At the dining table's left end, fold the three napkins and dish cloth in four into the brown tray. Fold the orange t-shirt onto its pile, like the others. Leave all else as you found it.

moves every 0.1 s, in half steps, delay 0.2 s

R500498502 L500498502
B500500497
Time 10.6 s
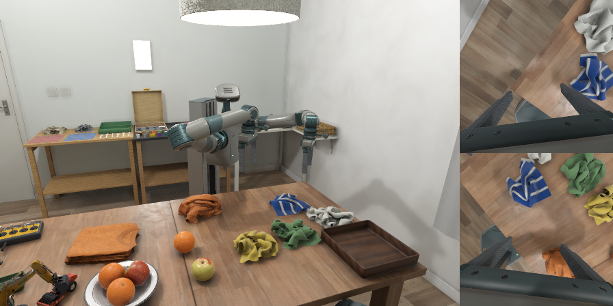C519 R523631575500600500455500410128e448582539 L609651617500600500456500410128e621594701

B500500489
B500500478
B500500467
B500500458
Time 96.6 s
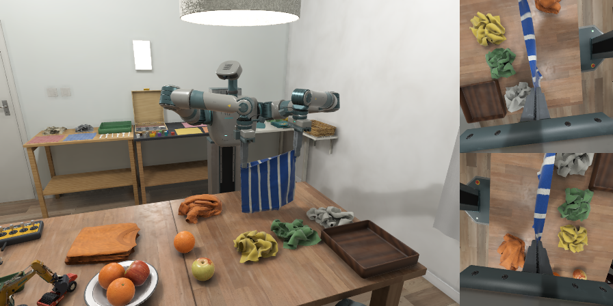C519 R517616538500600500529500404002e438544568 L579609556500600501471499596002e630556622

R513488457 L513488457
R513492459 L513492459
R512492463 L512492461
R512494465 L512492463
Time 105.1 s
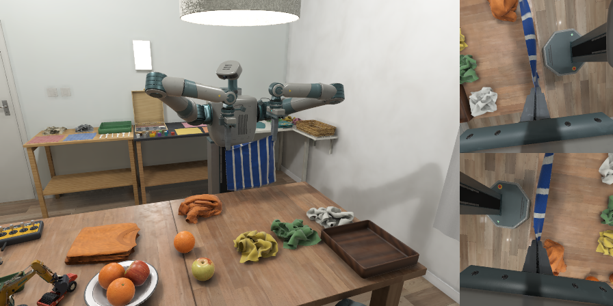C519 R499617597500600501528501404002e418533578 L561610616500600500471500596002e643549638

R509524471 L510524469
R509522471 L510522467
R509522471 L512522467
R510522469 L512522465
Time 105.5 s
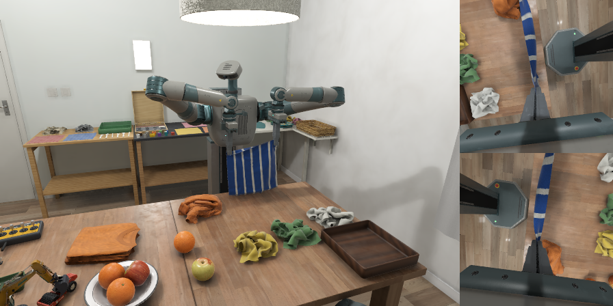C519 R501622592500600501528501404002e419537576 L563615610500600500471500596002e643553637

R510522467e507516491 L512522463
R510524467 L510524463
R510524465 L510526461
R512528465 L512530461
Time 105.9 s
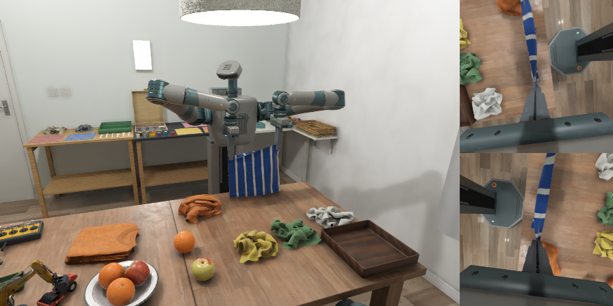C519 R503626585500600501528501404002e421540574 L565620603500600500471500596002e643557635

R512532463 L513532459
R512538461 L513538459
R513540459 L513540459
R513544459 L515544457e497526490
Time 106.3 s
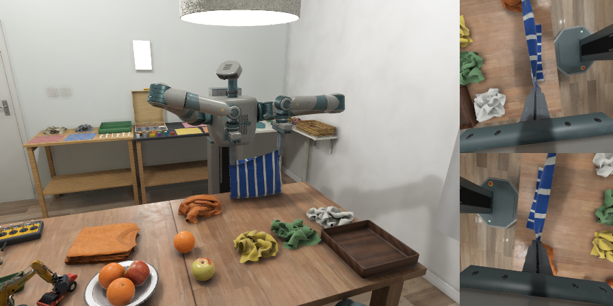C519 R505632579500600501528501404002e422544571 L567625596500600500471500596002e643562633

R513546459 L515544455
R513546457 L515546455
R513546457e516530486 L513548455
R513546457 L513548455
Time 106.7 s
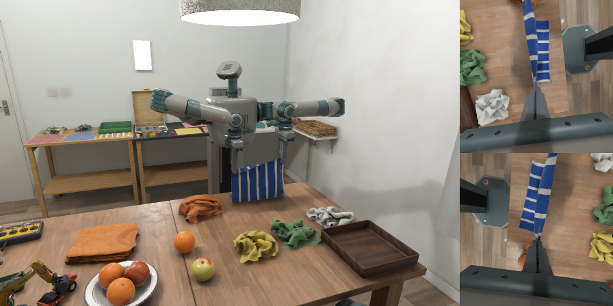C519 R507640571499600501528501404002e425550569 L570633588500600500471499596002e643566631

R513546459 L513546453
R513546457 L515546453
R515546457 L515546453
R513546457 L516550451
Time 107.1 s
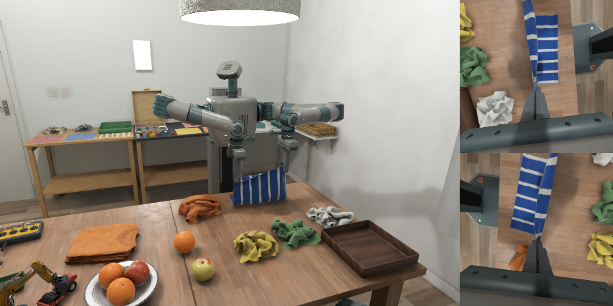C519 R509648563499600501528501404002e428556566 L572642579500600500471499596002e641572629

R513546457 L516550451
R513546455 L516550451
R513546457e527534489 L516548451
R513544457e525530491 L516548451
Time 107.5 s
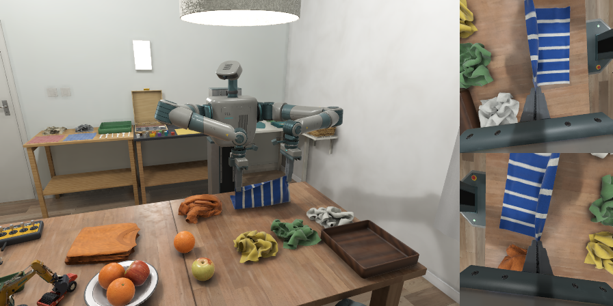C519 R512657555500600501528501404002e432562564 L575651571500600501471499596002e639578626

R513542459 L513548453
R512540461 L513546455
R512538463 L513542457
R510536465 L512540461e482520484
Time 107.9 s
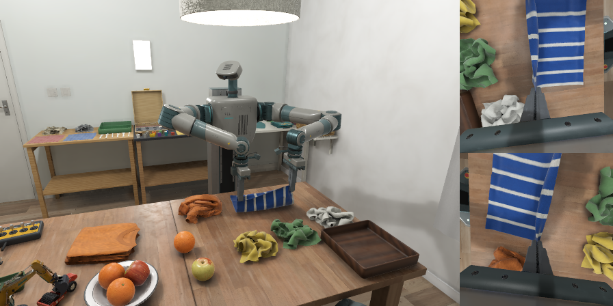C519 R514666547500600501528501404002e436567562 L578661561500600500471499596002e636583623

R510534467 L512538463
R510532469e525526495 L510536465
R511528471 L510534465
R509528473 L510534469
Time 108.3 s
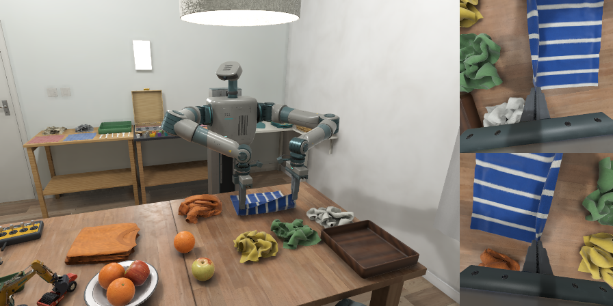C519 R516672541500600501528501404002e439573561 L579667555500600500471500596002e633587620

R507526475 L509532471
R507524477 L509526473
R506520479 L507522475
R506516481 L506520479
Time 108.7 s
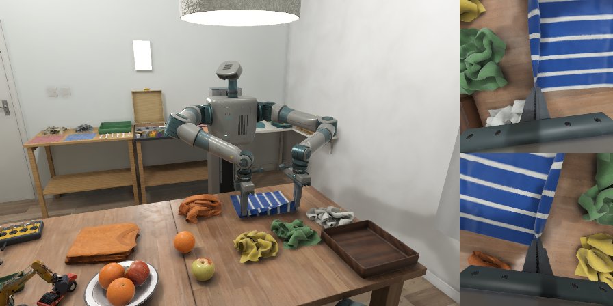C519 R517677536500600501528501404002e442576561 L581673549500600500471500596002e630590618

R506514483 L506516481
R506510485 L506512483
R504508486 L504508486
R503504492 L503504492
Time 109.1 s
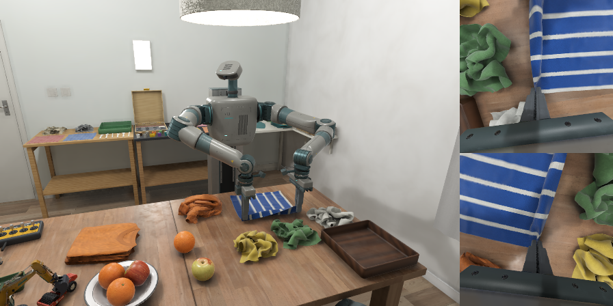C519 R518680532500600501528501404002e445579561 L583677545500600500471500596002e627593616

hold
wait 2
R500500502
R500504502498498500500
R500508502
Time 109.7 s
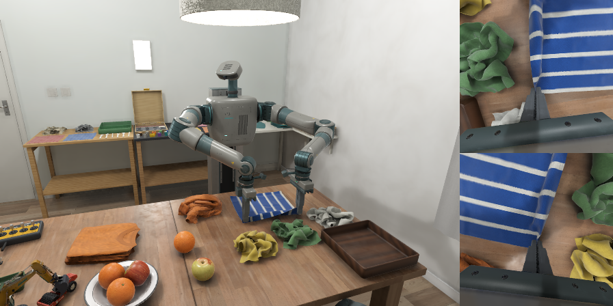C519 R519680532500600501528501404002e445580561 L583677544500600500471500596002e627593616

R500508500498498500510
R500504496498500500506
R501500494500500500503
R501500492
